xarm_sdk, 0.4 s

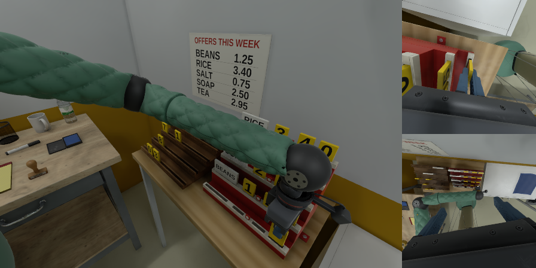R 654 -230 678, 0 0 -100, 0 -100 0, 110. L 509 -284 32, 0 0 -100, -95 30 0, 7. Camera 199 -256 474, 72 45 -53, 51 -86 -3
right.set_servo_cartesian([653.8, -230.2, 677.8, 180.0, 0.1, 0.0])
right.set_gripper_position(850)
left.set_servo_cartesian([508.8, -284.2, 32.0, 179.8, 0.0, -107.6])
left.set_gripper_position(54)

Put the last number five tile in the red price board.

right.set_servo_cartesian([653.7, -230.5, 677.8, 180.0, 0.1, 0.0])
left.set_servo_cartesian([509.5, -284.5, 23.4, 179.9, 0.0, -107.6])
left.set_gripper_position(0)
